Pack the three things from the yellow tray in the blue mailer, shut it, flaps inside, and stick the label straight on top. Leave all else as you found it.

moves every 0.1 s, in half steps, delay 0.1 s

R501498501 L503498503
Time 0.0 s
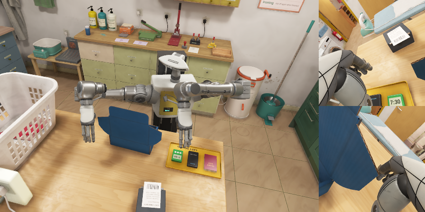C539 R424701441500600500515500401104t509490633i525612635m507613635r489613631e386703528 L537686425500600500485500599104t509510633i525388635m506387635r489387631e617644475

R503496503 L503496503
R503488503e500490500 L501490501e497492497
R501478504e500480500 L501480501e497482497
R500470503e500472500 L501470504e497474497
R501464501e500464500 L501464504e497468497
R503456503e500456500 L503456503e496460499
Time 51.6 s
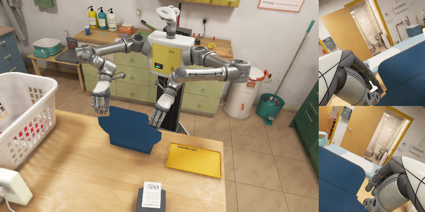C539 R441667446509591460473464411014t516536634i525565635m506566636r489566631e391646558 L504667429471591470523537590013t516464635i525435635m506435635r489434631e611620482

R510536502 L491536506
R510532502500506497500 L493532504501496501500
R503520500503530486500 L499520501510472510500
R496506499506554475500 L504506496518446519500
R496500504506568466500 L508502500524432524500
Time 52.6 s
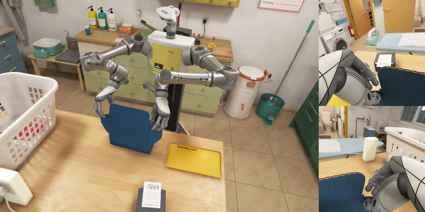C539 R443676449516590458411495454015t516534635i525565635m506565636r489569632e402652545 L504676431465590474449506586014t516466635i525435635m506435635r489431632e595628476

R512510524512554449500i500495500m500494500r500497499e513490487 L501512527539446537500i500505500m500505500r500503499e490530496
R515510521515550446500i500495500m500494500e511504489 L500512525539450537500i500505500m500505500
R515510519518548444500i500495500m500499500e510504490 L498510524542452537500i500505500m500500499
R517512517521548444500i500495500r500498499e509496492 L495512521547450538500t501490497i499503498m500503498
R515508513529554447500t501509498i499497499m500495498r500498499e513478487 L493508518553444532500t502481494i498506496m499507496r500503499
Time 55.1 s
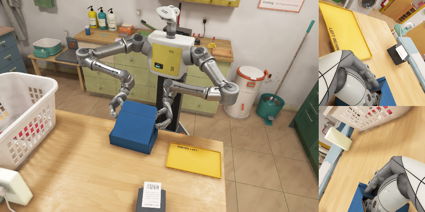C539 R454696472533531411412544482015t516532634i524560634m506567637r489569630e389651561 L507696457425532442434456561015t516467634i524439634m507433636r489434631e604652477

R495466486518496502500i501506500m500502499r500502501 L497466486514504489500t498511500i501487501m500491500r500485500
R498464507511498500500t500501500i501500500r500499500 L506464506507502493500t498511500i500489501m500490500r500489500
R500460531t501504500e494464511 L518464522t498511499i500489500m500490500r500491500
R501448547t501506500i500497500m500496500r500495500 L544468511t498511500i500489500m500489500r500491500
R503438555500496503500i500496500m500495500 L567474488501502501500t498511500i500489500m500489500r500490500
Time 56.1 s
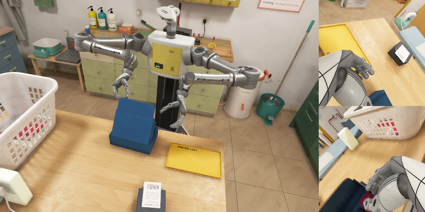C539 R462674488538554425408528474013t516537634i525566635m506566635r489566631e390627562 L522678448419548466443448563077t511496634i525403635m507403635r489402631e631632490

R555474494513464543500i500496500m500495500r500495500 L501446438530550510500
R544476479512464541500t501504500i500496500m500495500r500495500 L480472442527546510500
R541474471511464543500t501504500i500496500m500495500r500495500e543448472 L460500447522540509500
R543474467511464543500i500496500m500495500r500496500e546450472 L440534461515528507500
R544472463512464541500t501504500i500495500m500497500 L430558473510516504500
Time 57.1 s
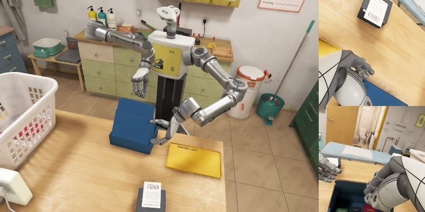C539 R489662475514592463445476420000t518546633i525557635m507554635r489556632e417601543 L501686428413539531487421560077t511496634i525403635m507402635r489402631e612650480

R544476463509466538500t500503499i499497499m500499499 L431570489506508500500
R526484478505480523500t500499500i499499500m500501500 L456544495503504500500
R509492494
R500496506499498501500
Rm500499500
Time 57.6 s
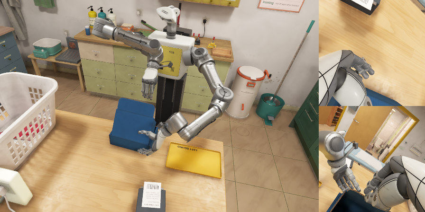C539 R498657467496596471472471408000t518546634i525558636m506554635r489556632e428596539 L488700425415537538491419558077t511496634i525403635m507402635r489402631e597660477

L497498503
hold
Rt500503500i499497499
L499498504
R497498506 L499496504
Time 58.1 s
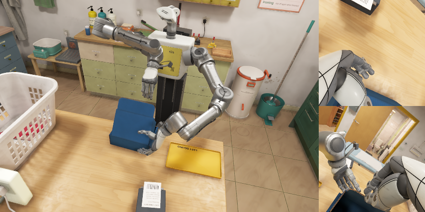C539 R497657467496595471473470408000t518546634i525557636m506554635r489556632e428596539 L488700426415537538491419558077t511496634i525403635m507402635r489402631e597660477

Rt500503499 L499496504
Ri500497499
hold
Rt500503499
Rt500503499
Rt500503499
Rt500503499
Rt500503499
Rt500503499
Rt500503499
Rt500503499
Rt500503499
R499502501t500503499 L497498506499500501500
R497512489501502499500t500503499 L485498522493504504500e501502501
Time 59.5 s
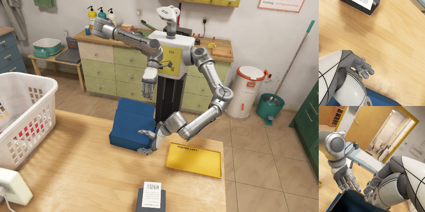C539 R497657467496595470473470408000t518547634i525557636m506554635r489556632e428596539 L488699426415537538491419558077t511496634i525403635m507402635r489402631e597660477

R495522477t500503499 L478498538489506505500
R493524479t500503499 L482498534491504506500
R495518489t500503499 L490498524
R497510497t500503499 L496498513
R499508501t500503499i499497499
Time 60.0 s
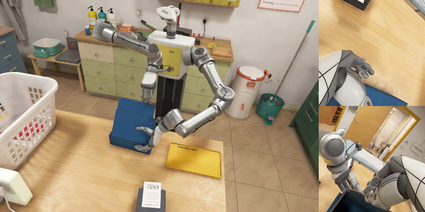C539 R496662463496596471472471408000t518546634i525557636m506552634r489556632e429599537 L484699432415536538495423563077t511496634i525403635m507402635r489402631e599660477

R500512508494500500500 L500500503
R503518517492500500500i499497499
R507530530487502504500t501509497i499494498m500501501
R509540538483502505500t502522491i497487495m500498499 Lr499500501
R509544538482500507500t504533483i496481491m500495497
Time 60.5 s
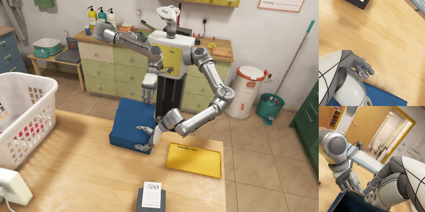C539 R497665466495594466472466411000t518546634i525556636m506550633r489556632e430600536 L484699432415536538495423563077t511496634i525403635m507402635r489401631e599660477

R509548536480500505500t504533482
R507550530476502507500t504531483 Lr499501500
R505552523472502508500t504530484i496480490m499494498r500497500 Lr499502500
R504556518470502509500t503530484r500496500e560528464 Lr498503500
R503558511470502509500t503529484e577524464 L500502503501500499500r497505500
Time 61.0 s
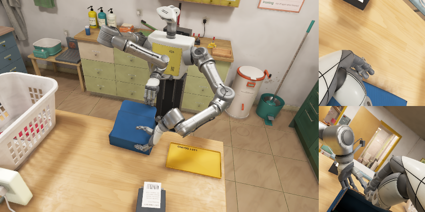C539 R500676474489584447474446420000t519550633i525557636m506548632r489555632e438605530 L484699432415536538496423564077t511496634i525403635m507402635r491398631e599660477

R501560504470502509500t503529484r500494497e584528466 L500502506r496507501
R499562499472502508500t503529485i494481491r500493497e583538467 L500504508501502499500r496510501
R493560490477502505500t503529484e575538474 L501504516493504501500r494512501
R490556484484502504500t503529484r500494497e565532481 L504504521484508507500r493513501
R490548481491502503500t503525488i497482492m501500500e551526487 L507502524479510510500r495512501
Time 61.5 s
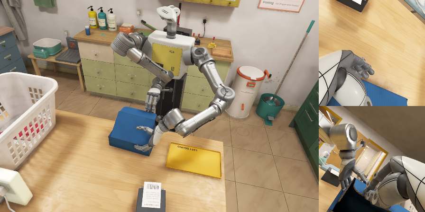C539 R501690475483567428478426436000t519550633i525557636m505545631r489553632e459611522 L484699432415537538498426567077t511496634i525403635m507402635r492398631e600660477

R493540479t502523488i497483492e538522491 L507500521477510511500r496509501
R491536473t501515493i496488495m501503501r500504501e518522493 L505502520477510511500
R489532474t500507497i493493497m500504501r500505501 L507504518476512512500
R490522484t501515493i495485494m500501500r500503501 L505512517476512512500
R496514499t502520490i494481492m500499499 L505520517476510512500r499504500
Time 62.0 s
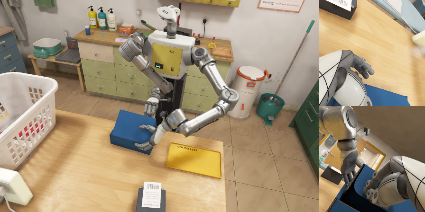C539 R499701469481564426478424439000t519554631i527559636m506548632r489552630e467617519 L486700436415537538512444582077t511496634i525403635m507402635r487404632e608666481

R501506510t502522488i494480491r500499499 L507524516479510510500t500501500r500501500
R504502518t502519490i496481492m500499500r500499499 L507526516483508508500t500496500i500503500m500502500r501498500
R507498524t503515492i497483493m500501501e523496500 L505526514484508507500t500491500i500506500m500503500r501498500
R508494528t501506497i494493498m500503502r500502501e540486503 L504526510484508507500t500489500m500503500
R509490533t500500499i495497499m500504502r500503501e548478506 L506524509484508507500t500491500i500502500
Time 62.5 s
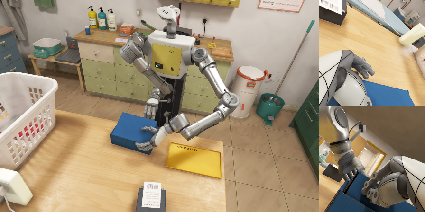C539 R499704471481565426478424439000t520555631i530555635m506548632r489551629e470619519 L488705439415536538524461589074t511495634i525406635m507404635r488403631e612676485

R508486537t499494501i497497499m500505503r500503502e548478509 L506522509483506508500t500496500i500499500m500499500r500501500
R508478537t499494501i498497499m500505503e531476509 L504518510480506508500t499500500i500497500
R508472534 L504516510480508508500t499503500
R504480521 Lt499504500i500497500m500499500r501500500
R500492508t499496500 L501510504496502501500t499505500
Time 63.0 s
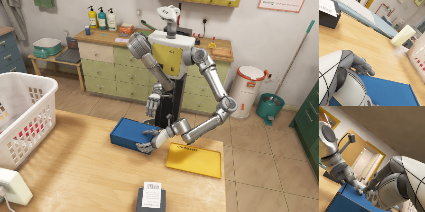C539 R502699480481564426478424439000t519551631i527558637m506549633r489555631e479612521 L489709440415536538532477592067t512488634i525406635m507404635r488402631e613687490

L501512504t499506500
Ri499498500 Lt499506500m500499500
L501510504496502499500t499508499i500499500r499500500
Lt498510499i500498500
R500498503i500498499 Lt498512499
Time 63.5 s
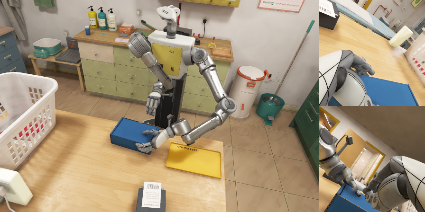C539 R502699481481565426478424439000t519549631i527558637m506549633r489555632e479612521 L489709440415535539532478592069t512488634i525404635m507403635r489402631e613688491

L501510507t498512499
Rm500504502 Lt498512499
R500498503 Lt498511499
hold
hold
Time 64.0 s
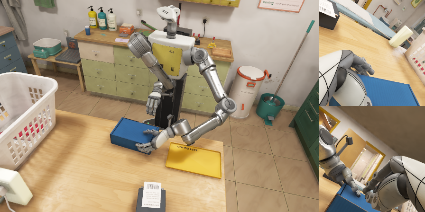C539 R502698481481565426478424439000t519549631i527558636m506550634r489555632e479611521 L489710440415536539533478592077t511496634i525402635m507403635r488402631e613688491

R480492488509510486500t499495501i500501500m500506502r500502500 L500484500
R464488477519520473500t497485502i501510502m500513502r500509500 L502458493t500503499i500502500m500502500r500502500
R454486472523524469500t496475502i501518502m500523502r500521500e412466513 L507436485497498503500t501493500i500505500m500505500r500505500
R454486472523524469500t496476501i501520500m500517500r500518500e419466517 L514436480501494504500t502488501i500508500m500508500r500508500
R457484472523524469500i499513499m500514500r500510500 L520452475513478510500t502486501i500510500m500510500r500510500
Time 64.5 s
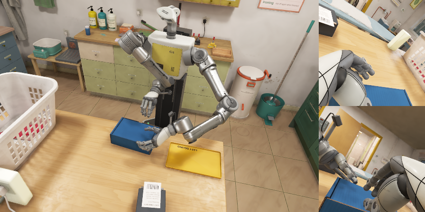C539 R495697476484577438457438435022t515531633i528570638m506568636r489569632e467607522 L491701437414536538532479592075t511497633i525406635m507406635r488405631e614684489

R459484475523522469500t499494500i498507498m500508499r500507500 L517472475522464517500t502488501i500511500m500511500r500511500
R464488480519518473500t500499501i498502499 L513486479524462519500t502490500i500511500m500511500r500511500
R469490483513516479500t500501501i498500499 L506490483520468514500t502490500i500511500m500511500r500511500e513438485
R472490485513514482500 L506492486518472510500t502491500i500511500m500511500r500511500e502418476
R472492485514514483500m501500500 L507490487520472512500t502490500i500505500m500505500r500505500e497440483
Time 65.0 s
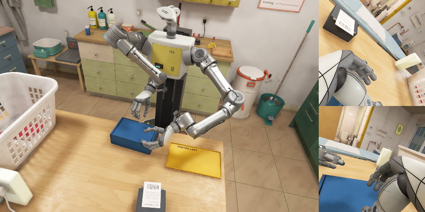C539 R486695470494589454432463436042t514521634i526579636m506579635r489579632e447602528 L494695429403518516509465593041t514480634i525423636m507423636r488422631e620672487

R472492485513514482500 L506490486518472513500t502490500i500505500m500505500r500505500
R472492485513514482500t500501500i500499499 L504492485518472513500t500495499i499505499m500503499r500503500
R469492483514514480500 L507492482521468513500t500501500i500501500m500501500r500501500
R462490478517518475500 L509488475527460516500t500500501i500501500m500501500r500501500
R455488474522522471500 L509486472531454520500t500495499i500502500m500501500r500501500
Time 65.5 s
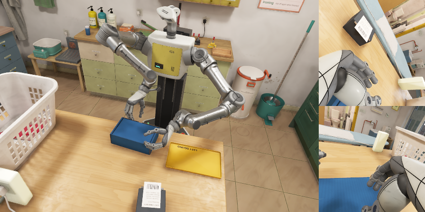C539 R479693465505594467419485443040t514522634i525578635m507579635r489579632e435603532 L496692423401505491489448584026t515471634i525430635m507429635r488429631e620674488

R451488472523524469500 L508484470529450522500t502481495i499510497m500506498
R451488472523524469500 L508484470531448523500t500499500i500501500m500501500
R452490474522522468500 L508484470531450523500i500497501
R452490474522522468500 L506484472531450523500m500497501e434528492
R454490475523524469500 L503484472532450522500
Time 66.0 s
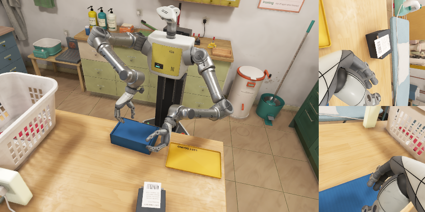C539 R467691458528595485409521463040t514522634i525578635m507579635r489579632e422609536 L500688412415494448471423556020t516467634i525431635m507431635r489430631e609691491

R454492475522524471500 L502482470532452522500
R454492475520524469500 L500482469532452522500
R459492478519520473500 L499480470532450522500e431458466
R476496490510512485500 L499480470532450522500e446424455
L503478469532450522500e448412455
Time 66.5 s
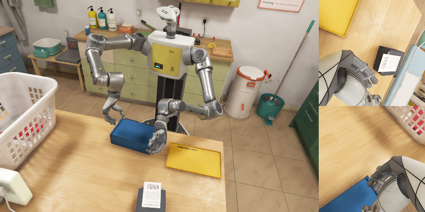C539 R456688451550586495414549488040t514523634i525578635m507579635r489579632e417619536 L502684402448500415472405517023t515469634i524430636m507430635r489430631e592690486

R501498504500500500500 L505480470532452522500e445412461
L503484469532452522500e444410468
L502492470532452522500e442412475
L502504473528458520500e444426482
L505528473517474512500e460464494
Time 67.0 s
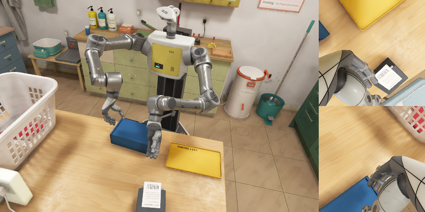C539 R456688452551586495414550489040t514523634i525578635m507579635r489579632e416620536 L505682392488521403493402480023t515469634i524430636m507430635r489430631e579666476

L505554476507490504500e473500501
L503572483
L502576487501500501500
L500566489e486520505
L499556487e480508503
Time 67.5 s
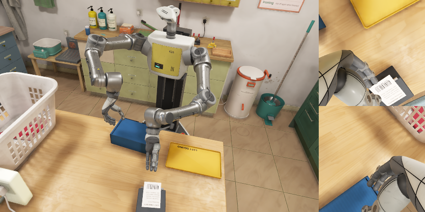C539 R456688451551586495414550489040t514523634i525578635m507579635r489579632e416620536 L506699386496526404500404474023t515469634i524430636m507430635r489430631e573666477

L499544484e479504504
L500536486e477508505
L502520493
hold
hold
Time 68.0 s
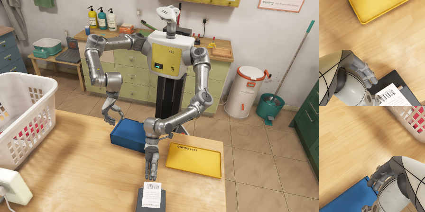C539 R456688451551586495414550489040t514523634i525578635m507579635r489579632e416620536 L505709382496526404499403474023t515469634i524430636m507430635r489430631e570668477

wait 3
L501496504
hold
hold
L504502487499500499500
L505508470
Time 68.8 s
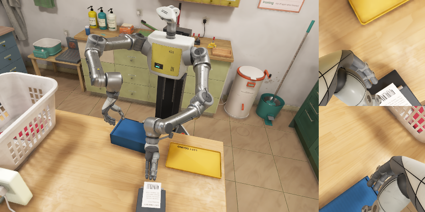C539 R456688452551586495414550489040t514523634i525578635m507579635r489579632e416620536 L506708382495526404499403474023t515469634i524430636m507430635r489430631e570668477

L502506467
L500500477
L502496490
L503496500
hold
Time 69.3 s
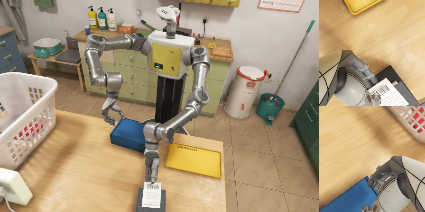C539 R456688451551586495414550489040t514523634i525578635m507579635r489579632e416620536 L506710375496526403499403474023t515469634i524430636m507430635r489430631e564665477

Lt500497500i500502500m500502500r500502500
Lt501494500i500505500m500505500r500505500
Li500505500r500505500
Lt501495500i500506500m500505500r500505500
Lt501495500i500506500m500505500r500505500
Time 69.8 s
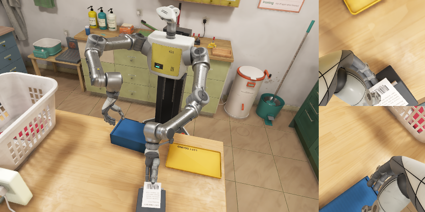C539 R456688452551586495414550489040t514523634i525578635m507579635r489579632e416620536 L506710375496526403499403474014t516464634i524434636m507434635r489434631e564665477

Li500506500m500505500r500505500
Lt501496500i500506500m500505500r500506500
Lt501496500i500506500m500505500r500506500
L500496503t501496500m500505500
L501486501t500499500i500503499m500501500r500504500
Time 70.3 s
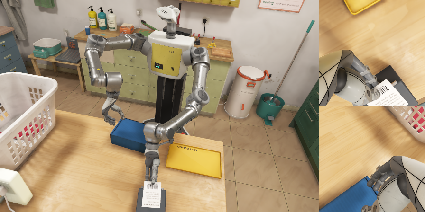C539 R456688452551586495414550489040t514523634i525578635m507579635r489579632e416620536 L506710375496526403499403474000t517458635i525442636m507441635r489442632e564665477

L501478499t501494498i499505498m500501499r500505500
L501474499t501488495i499507497m500502498
L501470501t501485494i498509496
L501458504t501486495
L500446506t501487496m499505498
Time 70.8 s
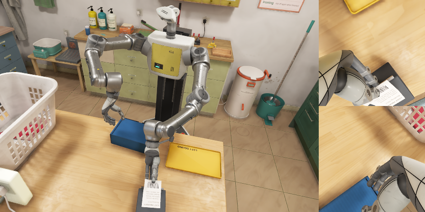C539 R456689451551586495414550489040t514523634i525578635m507579635r489579632e416620536 L506705374496526403499403474000t517456634i525445636m507443635r489448632e564663477

L501436507t501487496
L501434507t501487496
L501458507t501487495i498509497
L501484504t501488495
Lt501488495
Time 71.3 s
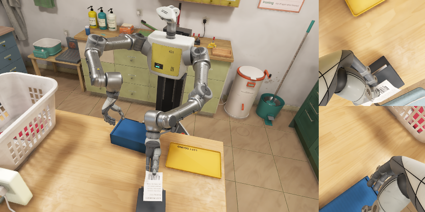C539 R456688452551586495414550489040t514523634i525578635m507579635r489579632e416620536 L506691375495526403499403474000t518456634i525444636m506443635r489449632e566656476

Lt501487495
L498498510t501487495
L491496545500504500500t501487495
L482496582501508499500t501487495
L479498599503508500500t500487496
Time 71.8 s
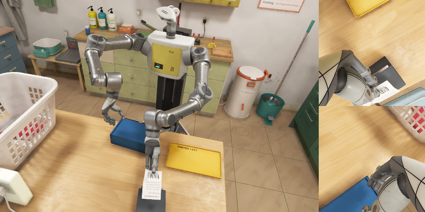C539 R456688451551586495414550489040t514523634i525578635m507579635r489579632e416620536 L505691379494526404498403474000t517456634i525445636m506443635r489449632e569657475

L476498601503508500500t500487496e528526503
L476500601503508500500t500487495e517526503
L477500600504508499500t500487495e513522504
L476498599504508499500t500487495
L476498601503508500500t500487495
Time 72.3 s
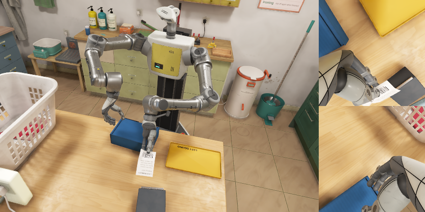C539 R456688452551586495414550489040t514523634i525578635m507579635r489579632e416620536 L499691403487527405496404473000t517456634i525445636m506443635r489449632e578664476

L476498601503508500500t500487495
L476498601504508499500t500487495
L476500601504508499500t500487496
L474500600504508499500t500487496
L474498600504508499500t500487495e480488497
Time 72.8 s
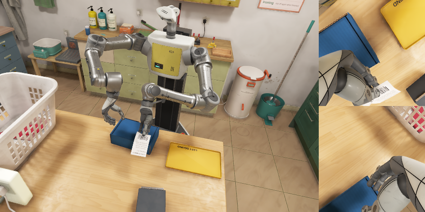C539 R456688452551586495414550489040t514523634i525578635m507579635r489579632e416620536 L492691432479530407493405471000t517456634i525445636m506443635r489449632e578667477

L476498601503508500500t500487495e479464493
L477498600503508500500t500487495e475466494
L477502597506508497500t499487495e466472497
L479514579513508496500t499487496e466480499
L485524554521506493500t499487496e475498502
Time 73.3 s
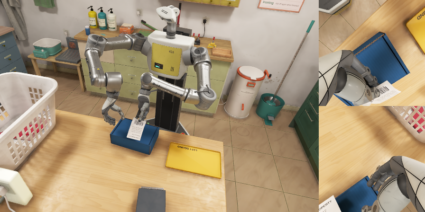C539 R456688452551586495414550489040t514523634i525578635m507579635r489579632e416620536 L485691459472533410490406469000t517456634i525445636m506443635r489449632e572660476

L492534527528502492500t499487495
L497542508528500492500t499487495
L501538499523500492500t499487495
L501530499517500495500t499487495
L500518503t499487495
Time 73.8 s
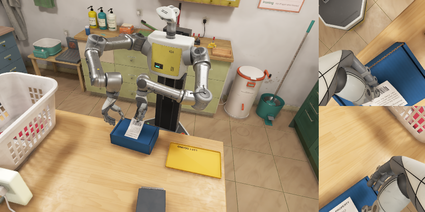C539 R456689451551586495414550489040t514523634i525578635m507579635r489579632e416620536 L483701466474553420483415450000t517456634i525445636m506443635r489449632e568663476

Lt499487495
Lt499487496
Lt499487496
R507500499 Lt499487496i499508497
R536510491 L501494501501498499500t499487495
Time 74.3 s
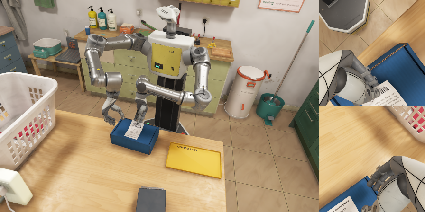C539 R456688452551586495414550489040t514523634i525578635m507579635r489579632e416620536 L483704466474557422482418446000t517456634i525445636m506443635r489449632e568665477

R565522484 L501492499503494500500t498487495
R581528480 Lt498487495
R584528480 Lt498487495
R577528481 Lt498487495i497508497
R565530484 Lt498487495
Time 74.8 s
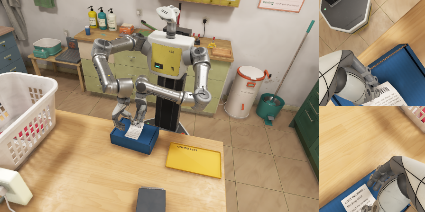C539 R472694447551586495414550489040t514523634i525578635m507579635r489579632e427624528 L483703465476558422483418445000t517456634i526445636m506443635r489449632e567664477

R540532492 Lt498487495
R516530499 Lt498487495
R501530501 Lt498487495
R500528503 Lt499490496i499506497m500504498
R500516503 L500496503t499497499i500502499m500501499
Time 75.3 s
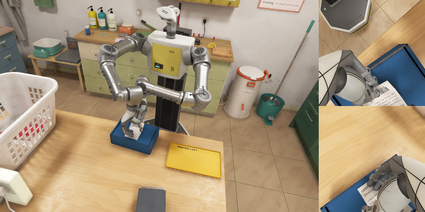C539 R481703444551586495414550489040t514523634i525578635m507579635r489579632e435630524 L483703466476558422484418445000t517456634i525445636m506443635r489449632e568664477

R503512503500500500500i500502501m500503502 L500494503t500501500i499500500m500499500
Ri500504501r500504501 L501492504i500499500r500499500
Rm500505503 L503492506t500501500m500499500r500498500
Ri500505502m500506503r499505501 L504492513t500501500i500499500m500499500
Ri500506502m500507503r499506501 L508492523t500503500i499497500m500497500r500496500
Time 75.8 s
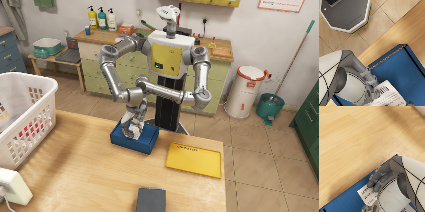C539 R480704444550587495413549489036t514523634i525575634m506575634r489576630e435630523 L483702466476557422483418445000t517458634i525443636m506442635r489448632e567664477

Ri501508502m500509503 L512490536t499506500i500489500m500493499r500492500e500486497
Ri501510501m501511503r500505501 L515490547t499507500i500489498m500491499r500486501e503474494
Ri502511501m501512503 L517490558i500491497m500492498r500489500e500468494
Ri502511501m501513503r500506502 L522488560501500499500t500501500i500498498m500498498r500496500e504464493
Ri502511501m501513503 L536488540t500502500i500499500m500497499r500497499e521472493
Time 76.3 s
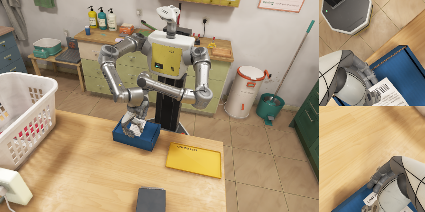C539 R481704444550587495414549490036t514523634i524575635m506574634r488578631e436630523 L486701474476557421484418445018t516465634i525430635m506431636r489434632e568659476

R497508500i502511501m501513503r500504501 L548490512t499505500i500498501m500495499r500494500
R497492500i501511501m501513503 L554492498t499508500i500496501m500492500r500492500
R497474506m501513503r501504501 L554490495t499506500m500493500
R508472534i500501500r501500500 L554488498
R519484563i499494500m500499500r500497499 L554486504
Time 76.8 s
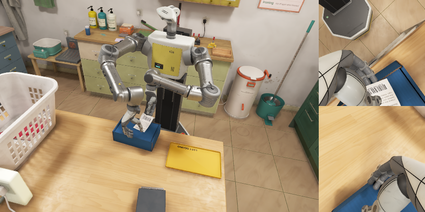C539 R481702444550586495414549490047t514523634i526587636m507586637r488583632e435629524 L498699479476558422483418445031t515471634i525426635m506423634r488427632e578655474

R516514551i499492499m499492498r500496499 L555486505m500500501
R507538521i499494500m499491498e501516496 L549488502m500501501
R503534503r500499500e507520493 L531494498m500502501
R500514500m500500501e506512494 Lm500503500
R504492501
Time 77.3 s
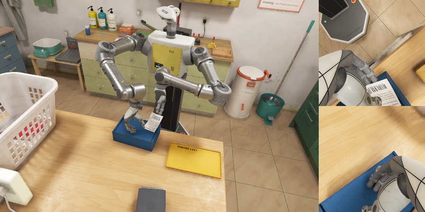C539 R483704453550587494413549489038t514523634i524576635m506576634r489579631e431626526 L511695479476557422483418445032t515472634i525426635m506423635r488426632e591653475

R507470507i501504501m501504502 Lm500502500
R514468534 Lm500502500
R520482561i500501500m500501500
R515516550
R505540520m500499500
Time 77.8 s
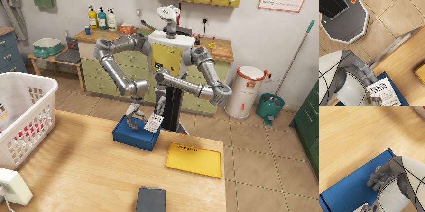C539 R486700459550586494414549489040t514523634i525579636m507579636r489579631e428622528 L511696478476558422483418445030t515472634i525426635m506426635r488426632e591653475

R500536503
hold
Rm500504501
Ri501505501m500506502
Ri501506501m500507502
